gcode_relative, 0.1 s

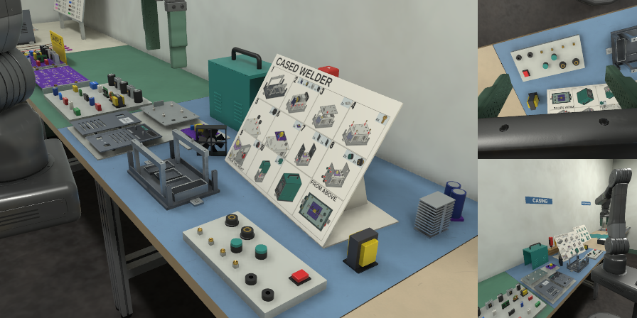R 306 -314 1188, 0 0 -100, 0 100 0, 110. Base. Camera 114 -960 1339, 39 81 -44, 90 -43 0

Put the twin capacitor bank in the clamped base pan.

G91 G1 X-0.3 Y-0.7 Z-0.1
M100 (base) 7.1 -30.9 0.8
